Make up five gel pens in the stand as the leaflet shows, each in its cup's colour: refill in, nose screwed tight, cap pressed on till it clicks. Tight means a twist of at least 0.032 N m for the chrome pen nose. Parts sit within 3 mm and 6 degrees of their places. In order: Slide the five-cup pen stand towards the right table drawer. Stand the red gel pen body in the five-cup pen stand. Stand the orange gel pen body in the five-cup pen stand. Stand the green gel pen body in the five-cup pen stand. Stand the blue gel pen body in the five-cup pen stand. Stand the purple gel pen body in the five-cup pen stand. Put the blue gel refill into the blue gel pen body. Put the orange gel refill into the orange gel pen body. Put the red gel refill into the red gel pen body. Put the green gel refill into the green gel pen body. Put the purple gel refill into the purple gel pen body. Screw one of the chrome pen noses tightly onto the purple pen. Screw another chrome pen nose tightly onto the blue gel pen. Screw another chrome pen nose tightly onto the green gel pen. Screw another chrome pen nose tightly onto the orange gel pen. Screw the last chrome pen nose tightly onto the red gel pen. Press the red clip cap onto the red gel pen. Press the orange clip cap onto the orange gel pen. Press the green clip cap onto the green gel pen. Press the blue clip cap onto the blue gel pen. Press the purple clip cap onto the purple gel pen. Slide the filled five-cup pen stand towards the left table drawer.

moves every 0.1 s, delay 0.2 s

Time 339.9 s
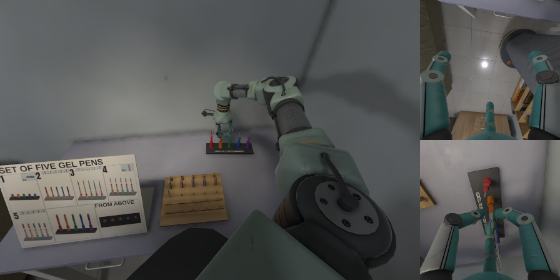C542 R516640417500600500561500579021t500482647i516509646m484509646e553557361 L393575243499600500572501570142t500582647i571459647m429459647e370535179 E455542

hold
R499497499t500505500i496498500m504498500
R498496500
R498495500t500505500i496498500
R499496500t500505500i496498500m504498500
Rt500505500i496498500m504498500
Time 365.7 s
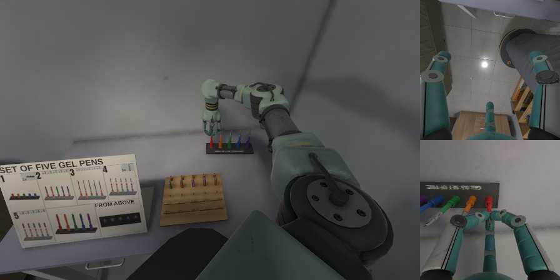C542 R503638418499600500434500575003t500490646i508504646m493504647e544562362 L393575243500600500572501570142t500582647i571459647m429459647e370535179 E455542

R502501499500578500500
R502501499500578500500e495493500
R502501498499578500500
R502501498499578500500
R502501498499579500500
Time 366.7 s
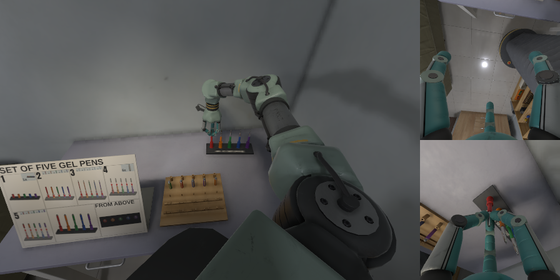C542 R504639418499600500599501517003t500490646i508504646m493504647e542556362 L393575243500600500572501570142t500582647i571459647m429459647e370535179 E455542

R500496499500466500500t499513494i487493493m514488490
R500497499500440500500t499511495i490495495m511490492
R500498499500428500500t499512494i489494494m512489491
R500498499501424500500t499514493i487493492m514489490
R500498499501423500500t499515492i485491490m515488489e498508500
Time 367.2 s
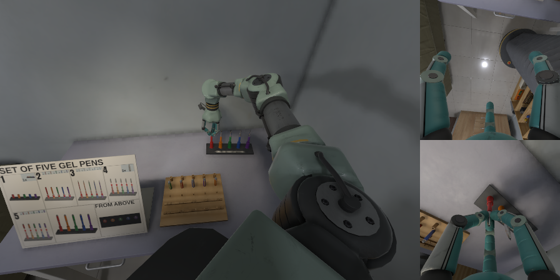C542 R503638417499600500592501539004t500489647i508504646m492504647e543557362 L393575243500600500572501570142t500582647i571459647m429459647e370535179 E455542

R500498499501423500500t499516491i484491489m516487488
R499498498500423500500t499516491
R499498498500423500500t499515491i485491490
R499498498500423500500e495506500
R500499498500422501500
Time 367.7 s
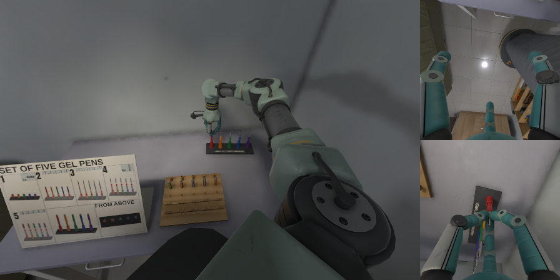C542 R503638417500600500506500600003t500489647i508504646m492504647e543560362 L393575243499600500572501570142t500582647i571459647m429459647e370535179 E455542

R499498498500422501500
R500498497501422501500
R500499497501423500500
R500498497501423500500
R500499497501423500500e496506501
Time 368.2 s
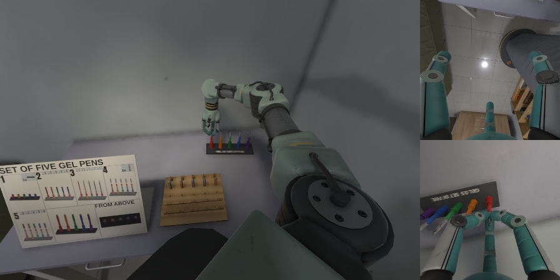C542 R503638417499600499413500549003t500489646i508504646m492504647e545563361 L393575243500600500572501570142t500582647i571459647m429459647e370535179 E455542

R501498498501423500500
R502498498500423500500
R502498498500422500500
R502498498500422500500
R501499498501422500500
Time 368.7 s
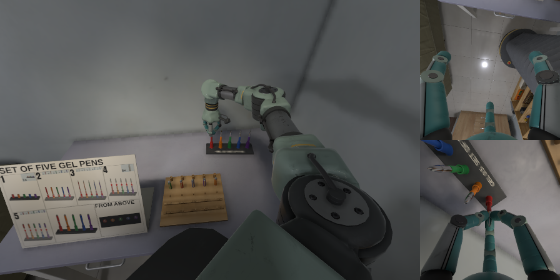C542 R503638417500600499418499443003t500489646i508504646m492504647e545565361 L393575243500600500572501570142t500582647i571459647m429459647e370535179 E455542

R501498498501423501500e500505499
R502498498501423501500
R502498499501423501500
R501498499501422500500
R501499500501423500500
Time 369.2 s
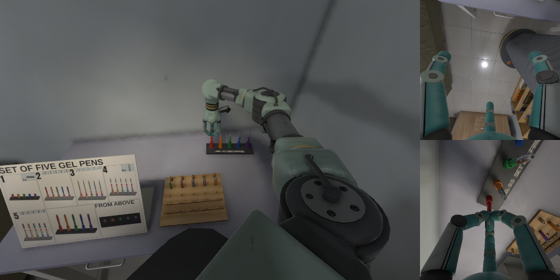C542 R504638417499600500515500401003t500489646i508504646m492504647e547568361 L393575243500600500572501570142t500582647i571459647m429459647e370535179 E455542

R500498499500438500500
R501498499500462500500
hold
hold
Rt499511494i491494494m512491492
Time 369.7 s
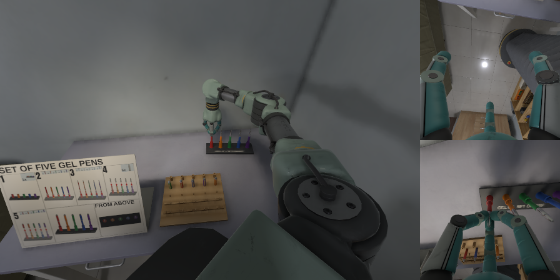C542 R504638417499600499586500449003t500489646i508504646m492504647e546570360 L393575243500600500572501570142t500582647i571459647m429459647e370534179 E455542

Rt499511494
R500499499t499512494
R500501499t499512494
R499503499500506500500
R499503498500527500500e494498501
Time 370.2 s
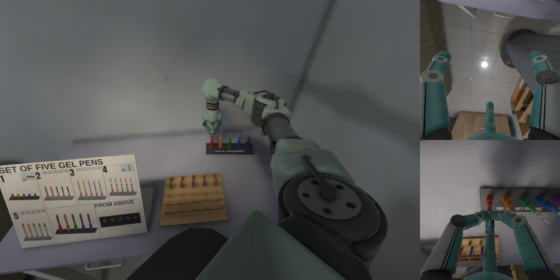C542 R504638417499600499587500450003t500489646i509504646m492504647e546570360 L393575243499600500572501570142t500582647i571459647m429459647e370534179 E455542

R499502498500551500500
R500501498500568499500t499513493i488493493m513490491
R500501498500575500500t499514493i486492492m514489490
R500501498499577500500t499516492i484491490m516488489
R500501498499578500500t499516492e495494501
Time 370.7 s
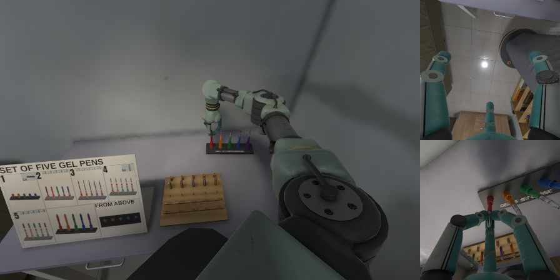C542 R503639417499600500547500412003t500489646i508504646m493504647e545569361 L393575243500600500572500570142t500582647i571459647m429459647e370535179 E455542

R501501498499578500500t499515492
R501501499499578499500t499515492
R500501499499578500500
R500501499499578500500
R500501499499578500500e494495501
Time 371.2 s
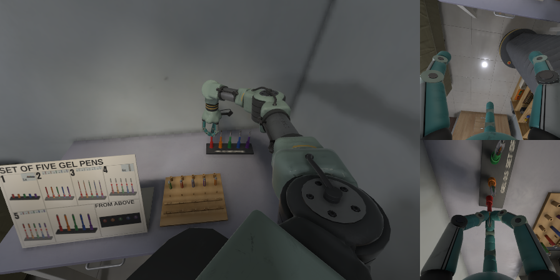C542 R503639417499600500441499419003t500490646i508504646m492504647e545566361 L393575243500600500572501570142t500582647i571459647m429459647e370535179 E455542

R501501499499578499500
R501501499499578499500
R500501499499578500500
R500501499500579500500
R501501499500578500500e493494502
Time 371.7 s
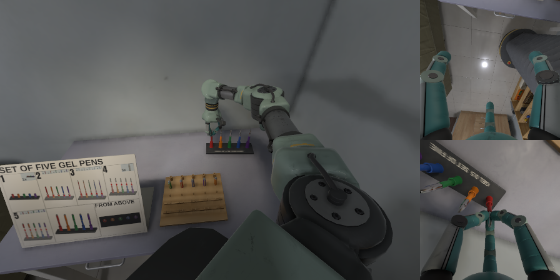C542 R503638417500600500402500517003t500490646i508504646m492504647e544564362 L393575243500600500572501570142t500582647i571459647m429459647e370534179 E455542

R501501498499578500500
R501501498499578500500
R501502498499578500500
R501502498499578500500
R501501498499578500500e493494501
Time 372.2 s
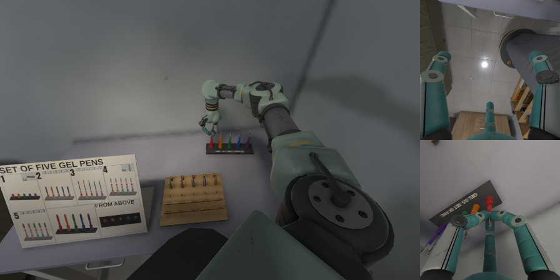C542 R503639418499600500473500596003t500490646i508504646m492504647e543561362 L393575243500600500572501570142t500582647i571459647m429459647e370535179 E455542

R501501498500578500500
R501501498500578499500
R501501498499578500500
R501502498499578500500e491494501
R501501498499573500500
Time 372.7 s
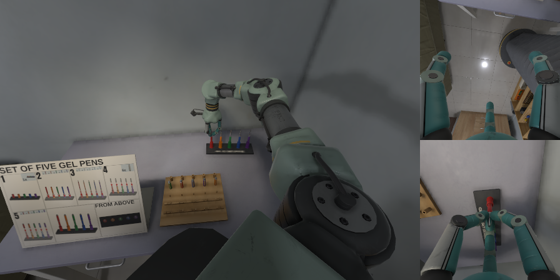C542 R503639418500600500575500566003t500490646i508504646m493504647e542558362 L393575243500600500572501570142t500582647i571459647m429459647e370535179 E455542

R501499498500551499500
R501496498500522500500
R501496498500484500500
R501497499500454500500
R500498499501436500500t499511494i490494494m512490492
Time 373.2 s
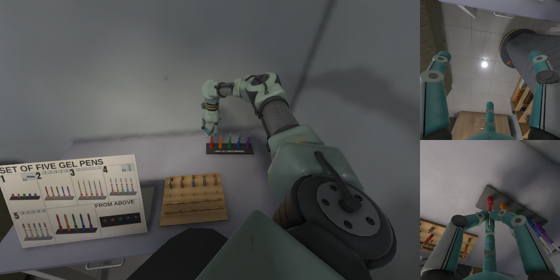C542 R504638417499600500600501502003t500490646i508504646m492504647e542555362 L393575243500600500572501570142t500582647i571459647m429459647e370535179 E455542

R500498499501429500500t499513493i488493493m513489490
R500498498501427500500t499514492i486491491m515488489e499507500
R500498498500426500500t499515492i485490490m516487488
R500498499500426500500t499515492
R500498499500427501500t499515492
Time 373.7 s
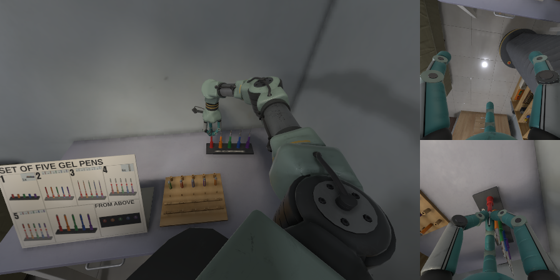C542 R503638417500600500562500578003t500490646i508504646m492504647e543558362 L393575243499600500572501570142t500582647i571459647m429459647e370535179 E455542

R500499498500427501500t499515491
R500498498501426501500e498506501
R500498498501426500500
R499498498501426500500
R499498498501426500500
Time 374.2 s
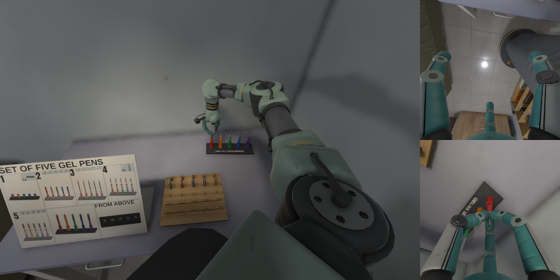C542 R503638417499600499461500592003t500490646i508504646m492504647e544561362 L393575243499600500572501570142t500582647i571459647m429459647e370535179 E455542

R500498498500426500500
R501498498500426500500
R501498498500426500500e496506499
R501499498501426500500
R501498498501427500500
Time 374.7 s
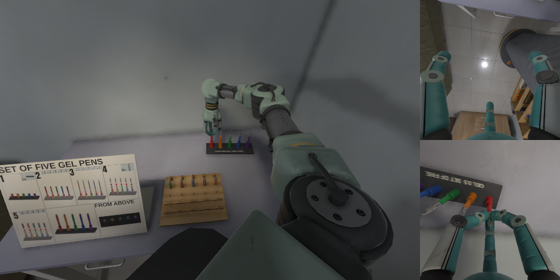C542 R503638417499600499401500510003t500490646i508504646m492504647e545564361 L393574243500600500572501570142t500582647i571459647m429459647e370534179 E455542

R501499497501427500500
R501499498500432500500
R501501498500452500500
R500503499500480500500
R500503498500515500500e494499501
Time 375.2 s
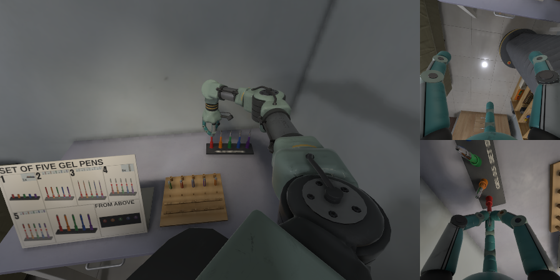C542 R503638417500600500440500420003t500490646i508504646m492504647e545567361 L393575243499600500572501570142t500582647i571459647m429459647e370535179 E455542

R500502498500543500500t499514493i486492491m515489490
R500501499500561500500t499515492i484491490m516488488
R500501499500568500500t499515492
R500501499499571500500t499515492
R500501499499571500500t499515492
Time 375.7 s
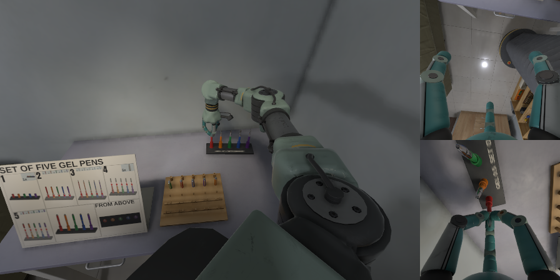C542 R503639417500600500416500446003t500489646i508504646m492504647e545566362 L393575243500600500572500570142t500582647i571459647m429459647e370535180 E455542

R501501499499571500500e493495501
R501501499500571500500
R501501499500571500500
R501501499499571500500
R501501499499571500500
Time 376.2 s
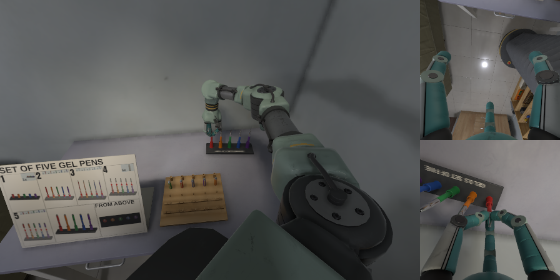C542 R503639417499600500409499542003t500489646i508504646m493504646e544563362 L393575243500600500572501570142t500582647i571459647m429459647e370535179 E455542

R500501499499571500500e491493501
R501501498500571499500
R501501498500571500500
R501501498500571500500
R501501498499566500500
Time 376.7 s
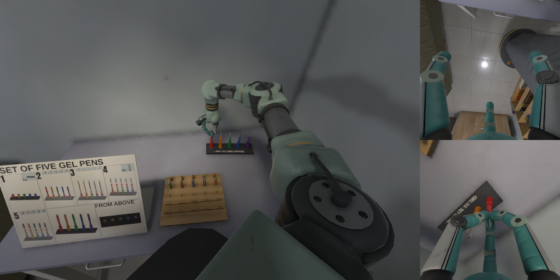C542 R503639418500600500487500599003t500489646i508504646m493504646e543560362 L393575243500600500572501570142t500582647i571459647m429459647e370535179 E455542

R501499498499547500500
R501497499
hold
hold
Rt499511494i489494494m510490493
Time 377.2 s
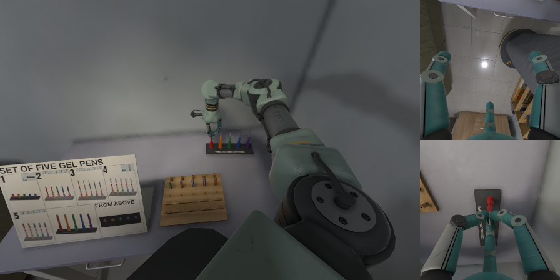C542 R503639417499600499554501584003t500489646i508504646m493504646e543559362 L393575243500600500572501570142t500582647i571459647m429459647e370535179 E455542

hold
Rt499512494
hold
hold
R501500499t499513493i487492491m513489491
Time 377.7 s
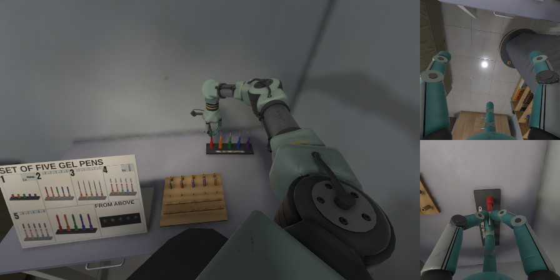C542 R503639417499600499555501583004t500489646i508505646m492504647e543559362 L393575243499600500572501570142t500582647i571459647m429459647e370535179 E455542

R502501500t499516491i483490489m516487488
R503502501i483490488m517487488
R503502502t499518490i482489487m518487486
R503502501t499520489i480488486m521485484
Rt499522487i478487483m523484481
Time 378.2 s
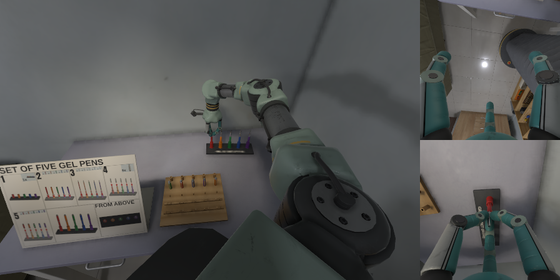C542 R504639418499600499555501583003t500489646i508504646m492504647e542560362 L393575243499600500572501570142t500582647i571459647m429459647e370535179 E455542

R502502500t499522486i477486482m524484480
hold
Rm524484481
hold
hold
R503501500
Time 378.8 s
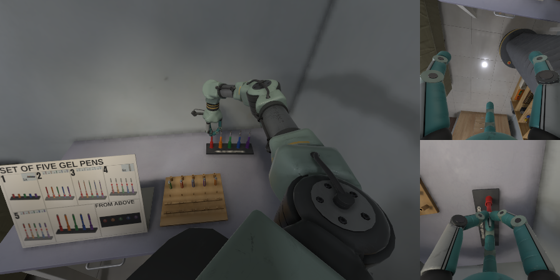C542 R504639419499600499555501583002t500490646i508504645m493504646e542560362 L393575243500600500572500570142t500582647i571459647m429459647e370535180 E455542

hold
hold
R504501499500515500500
R505500499500527499500
R505500499500526499500
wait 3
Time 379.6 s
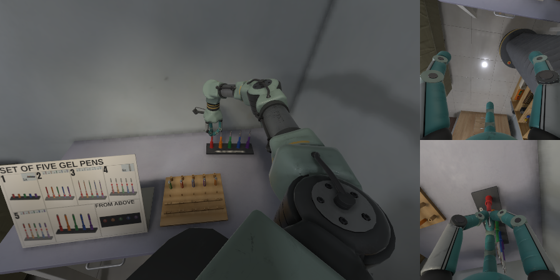C542 R505639418499600499574501568002t500489646i508504646m494504646e543559362 L393575243500600500572500570142t500582647i571459647m429459647e371535179 E455542

R504500499501501500500i476487482m522483482
hold
hold
hold
hold
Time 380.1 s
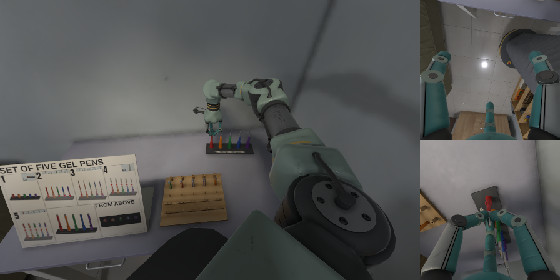C542 R505639418499600500575501566002t500489646i508504646m494504646e544559362 L393575243500600500572500570142t500582647i571459647m429459647e371535179 E455542

R504501499500515499500
R504501498500527499500e494496501
R504501498500526499500e494497501
R504501499500516500500m521482482
R504501499
